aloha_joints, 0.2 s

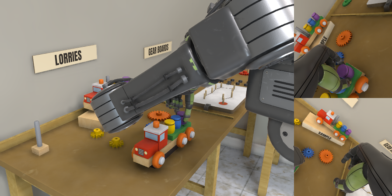R joints 81 52 -72 122 62 -81 55, 465 -156 1052, -1 0 -100, 97 24 -1, 26, tips 15 18 124, 15 76 126, 6 43 74, -10 41 66, -21 39 60. L joints 54 16 -80 111 22 -89 71, 415 -46 883, 0 0 -100, -97 26 0, 18, tips 15 -24 124, 15 -69 125, 6 -45 63, -10 -43 56, -22 -42 51. Torso joints 454. Base. Camera -146 585 1244, 72 -61 -34, -65 -76 1
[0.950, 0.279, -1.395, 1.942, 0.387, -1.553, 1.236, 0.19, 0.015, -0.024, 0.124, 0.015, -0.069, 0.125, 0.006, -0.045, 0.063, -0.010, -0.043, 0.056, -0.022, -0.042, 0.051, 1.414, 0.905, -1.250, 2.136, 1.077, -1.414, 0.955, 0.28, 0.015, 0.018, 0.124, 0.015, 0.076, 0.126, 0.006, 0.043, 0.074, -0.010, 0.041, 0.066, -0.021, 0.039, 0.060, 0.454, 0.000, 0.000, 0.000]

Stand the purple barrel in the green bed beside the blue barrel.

[0.949, 0.278, -1.396, 1.939, 0.386, -1.551, 1.235, 0.18, 0.015, -0.023, 0.124, 0.015, -0.070, 0.125, 0.006, -0.045, 0.063, -0.011, -0.043, 0.056, -0.021, -0.041, 0.052, 1.414, 0.905, -1.250, 2.135, 1.077, -1.414, 0.954, 0.28, 0.015, 0.018, 0.124, 0.015, 0.075, 0.126, 0.006, 0.043, 0.074, -0.010, 0.041, 0.066, -0.021, 0.039, 0.060, 0.454, 0.000, 0.000, 0.000]
